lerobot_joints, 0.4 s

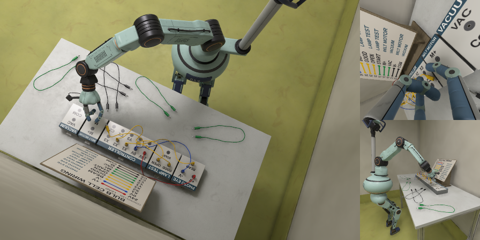R joints 65 48 82 73 57 81, 408 -512 138, 75 10 -65, -65 30 -70, 32, tips 0 28 103, 19 11 147, -19 11 146. Torso joints 269. Base. Camera 809 -206 1531, -31 8 -95, -9 99 11
{"j1.pos": 65.4, "j2.pos": 48.4, "j3.pos": 82.3, "j4.pos": 73.1, "j5.pos": 57.1, "j6.pos": 80.6, "grip.pos": 23, "thumb_x.pos": 0.0, "thumb_y.pos": 28.2, "thumb_z.pos": 102.7, "index_x.pos": 19.2, "index_y.pos": 11.3, "index_z.pos": 146.8, "middle_x.pos": -19.4, "middle_y.pos": 11.0, "middle_z.pos": 146.3, "t1.pos": 269.3, "forward.pos": 0.0, "left.pos": 0.0, "turn_left.pos": 0.0}

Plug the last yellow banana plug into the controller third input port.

{"j1.pos": 60.4, "j2.pos": 46.3, "j3.pos": 76.8, "j4.pos": 50.9, "j5.pos": 53.9, "j6.pos": 95.1, "grip.pos": 23, "thumb_x.pos": 0.0, "thumb_y.pos": 28.1, "thumb_z.pos": 102.7, "index_x.pos": 19.5, "index_y.pos": 11.5, "index_z.pos": 146.0, "middle_x.pos": -19.5, "middle_y.pos": 11.1, "middle_z.pos": 146.2, "t1.pos": 269.2, "forward.pos": 0.0, "left.pos": 0.0, "turn_left.pos": 0.0}
